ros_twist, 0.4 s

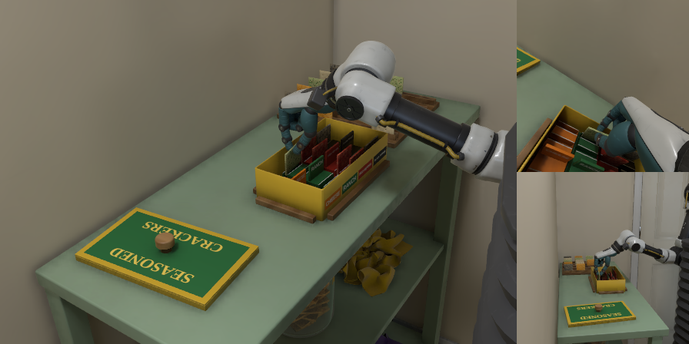R 493 -296 75, 19 -5 -98, 91 -36 20, 0, tips 15 38 124, 17 54 125, 7 45 63, -10 43 55, -22 42 51. Base. Camera 186 629 589, 33 -80 -50, -93 -35 -5

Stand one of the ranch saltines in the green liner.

twist: {linear: {x: -0.002, y: -0.010, z: -0.019}, angular: {x: 0.28, y: -0.08, z: 0.00}}
gripper: {position: 0.000}
thumb: {thumb_x: 0.000, thumb_y: 0.000, thumb_z: 0.000}
index: {index_x: 0.000, index_y: 0.000, index_z: 0.000}
middle: {middle_x: 0.000, middle_y: 0.000, middle_z: 0.000}
ring: {ring_x: 0.000, ring_y: 0.000, ring_z: 0.000}
little: {little_x: 0.000, little_y: 0.000, little_z: 0.000}
cmd_vel: {linear: {x: 0.000, y: 0.000}, angular: {z: 0.000}}
